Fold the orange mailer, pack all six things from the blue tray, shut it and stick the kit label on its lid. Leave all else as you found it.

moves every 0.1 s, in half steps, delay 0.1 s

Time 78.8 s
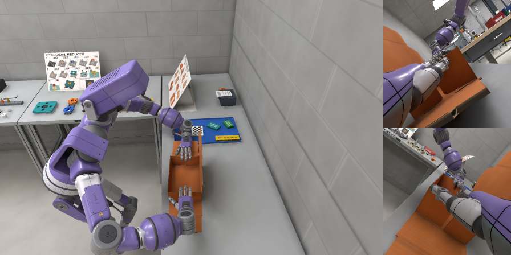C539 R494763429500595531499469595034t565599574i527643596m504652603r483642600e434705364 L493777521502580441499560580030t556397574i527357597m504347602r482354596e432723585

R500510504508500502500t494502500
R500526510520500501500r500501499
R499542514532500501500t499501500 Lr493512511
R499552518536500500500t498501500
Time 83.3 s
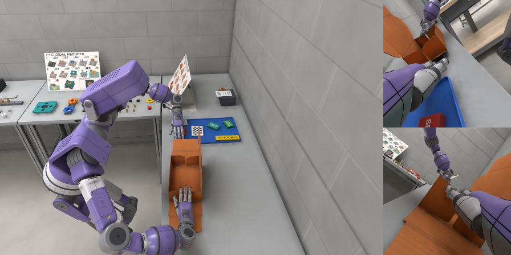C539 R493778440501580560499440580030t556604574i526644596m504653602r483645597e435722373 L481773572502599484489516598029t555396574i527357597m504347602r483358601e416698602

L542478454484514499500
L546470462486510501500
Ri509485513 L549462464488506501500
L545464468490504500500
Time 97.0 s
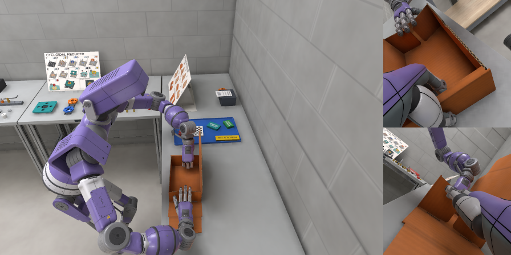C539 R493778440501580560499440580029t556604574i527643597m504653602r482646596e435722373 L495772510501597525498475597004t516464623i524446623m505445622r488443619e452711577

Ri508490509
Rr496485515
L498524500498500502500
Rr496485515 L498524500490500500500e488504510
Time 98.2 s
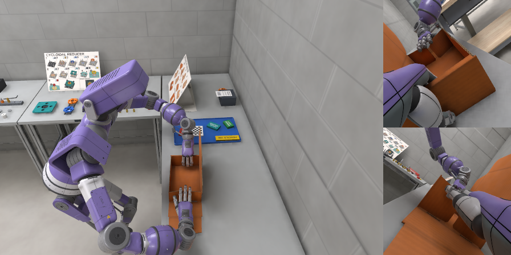C539 R493778440501580560499440580030t556604574i527644596m504653602r482644598e435722373 L496772511501599489498511599003t516462622i528445624m505443623r487442621e442714585

L491524488532504503500
Rr495488512 L491526486540502502500i492518492r501504499
L493528488540502504500
L494528490536502504500
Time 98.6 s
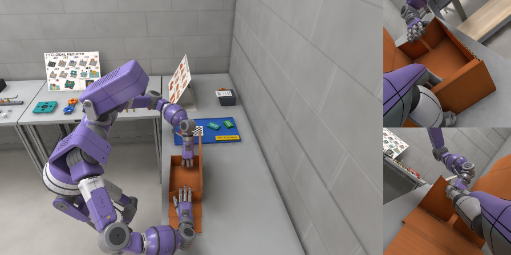C539 R493778440501580560499440580030t556604574i527644596m504653602r482646596e435722373 L496772510501599513497487599003t517464623i529446623m505445622r488444620e449712581

Ri507490510r496487512 L492528492528502503500
Rr496487512 L492526496516502503500
hold
Ri507490510r495487512
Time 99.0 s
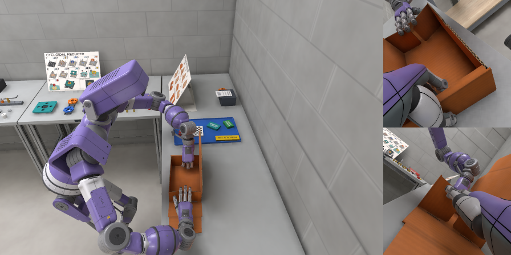C539 R493778440501580560499441580030t556604574i527644596m504653602r482645597e435722373 L496772510500597524497476597004t516465623i528447623m505445622r488445620e452711577

L492526498504502502500
Ri507490510r496487513
hold
R496522494488498503500 L492526498502502502500
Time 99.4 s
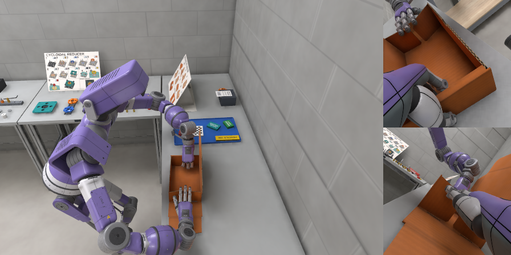C539 R493778440501580559499441580030t556604574i527644596m504653602r482645597e435722373 L496772510501597524497476597004t516465623i528447623m505445622r488445620e452711578

R496506490484498503500 L494522500494502502500
R497490488478498503500 L494518500484504503500
R501470488474498503500i507491508r496488511 L494514502474504503500e475506521
R510454492472498501500i506491507r496488510 L494510502468502501500
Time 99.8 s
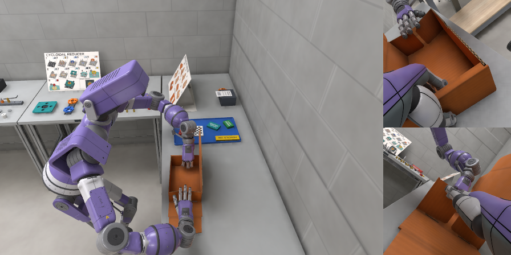C539 R493774438500586552499448586027t556604574i530638602m504653602r481638605e434717369 L496772510500599513498487599003t516464623i528447623m505445622r488445620e449712581

R522440499470498501500i504495503r497492506 L496506502468502501500i491515493r500503499
R536428510468496499500i497504496r500499501 L498504506472502501500
R547424522466494499500i494509492r503509492 L503502514480500501500t505464480i493519490m500508496r500507497
R551428528466492499500i494509492r504511490 L507502520486498501500i502524488m500510495
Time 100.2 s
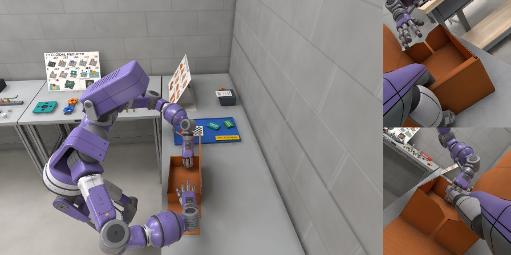C539 R500760439499595531496469595027t556604574i531638602m504653602r480633609e441708369 L495772510500600493499507600003t515460622i517442625m504442624r488443621e443713584

R547438526470494499500r503509492 L509500528492496498500t505467481i502526487r501505498
R537456514476496499500i498502498r501507493 L507502532496496500500
R522476495486500499500 L510500538500496500500t501468481
R507496474492506500500 L510502538500496500500
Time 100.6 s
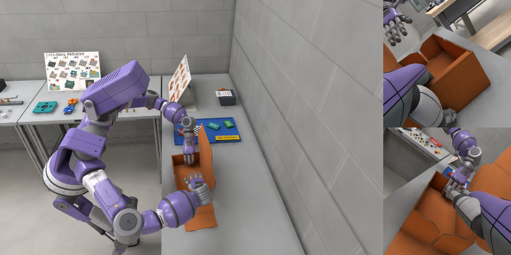C539 R508751441499599515493485599029t555604574i527643597m504653602r482644598e450702373 L497772516500599490496510599003t518460622i521441625m504443623r488445620e440713586

R498510446496514500500 L510502538500496500500
R493518426498520500500e456490464 L510502538t500468482
R490524404500524500500e444486456 L510500540500496500500
R490526400500524500500 L510500538500496500500
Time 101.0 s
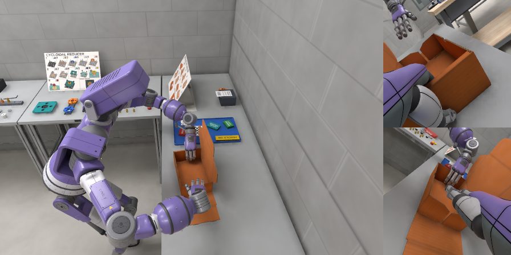C539 R507753427501599513506487599029t556604574i526643597m504653602r482645598e442700367 L499771524501599489494511599003t518460622i521441625m504443623r488445620e438712588

R490524412498522500500 L507502534500496500500
R493518434498516500500 L507500528t499469483
R497510466500508500500
L502502504
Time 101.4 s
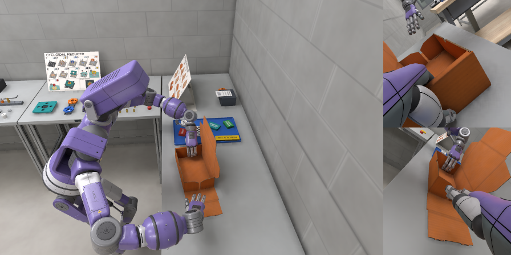C539 R505757413502599512518488598029t556604574i526643597m504653602r482645598e435699362 L501771530501599489492511599003t517460622i521441625m504443623r488445620e437711589

hold
Lt498469483i498525487m500510495r500503499
hold
hold
R498500500 L498502502
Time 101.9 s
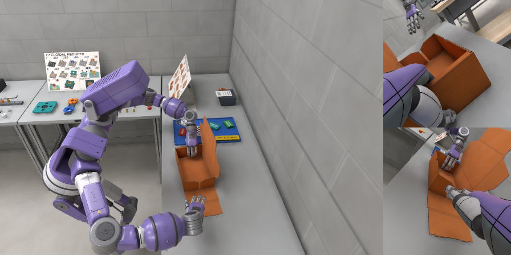C539 R505757413502599512518488598029t556604574i526643597m504653602r482645598e435699362 L501772530501599489492511599003t517460623i522442625m503443623r488445621e437711589

Lt497469483i497524488
hold
hold
Rt501499500
Rt518487505i499498502m500498502 Lt496469483r500504499
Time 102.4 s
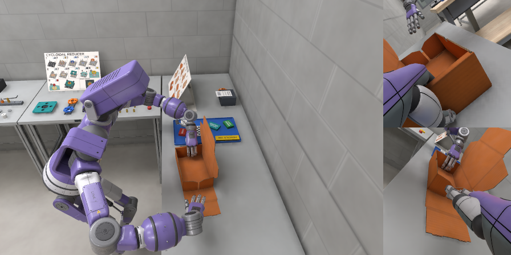C539 R505757413502599512518488598030t556604574i526643597m504653602r482645598e434699362 L501772530501599489492511599003t517460623i522442625m503443623r488444621e437711590

Rt530457521i497493506m500493505r502497502
Rt519423536i495489509m500488506r503495503
Rt480399537i496489507m500484504r505489506
Rt437400517m500484501r504490504
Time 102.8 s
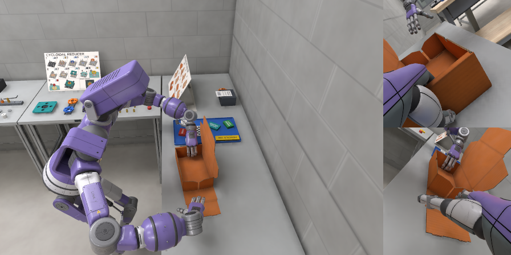C539 R505757413502599512518488598088t579534609i522633605m504641608r485639601e434699362 L501772530501599489492511599003t516460623i522442625m503443623r487444621e437711590

Rt437431499m500490500 Lt495469483
Rt459463488r501497501
hold
Rt496495495
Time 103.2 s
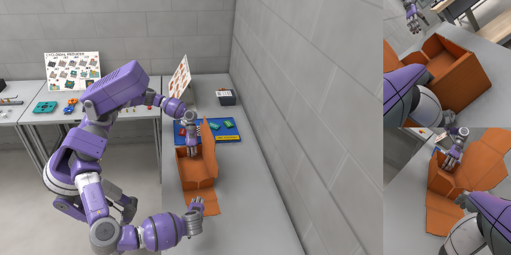C539 R505757413502599512518488598096t517464609i522630606m504631608r488631604e434699362 L501772530501599489492511599003t516460623i522442625m503443623r487444621e437711590

Rt498499498
R505510486500494500500t499500499
R512522463500482500500 L500502500500504500500
R520534447500474500500 L500502500500508500500
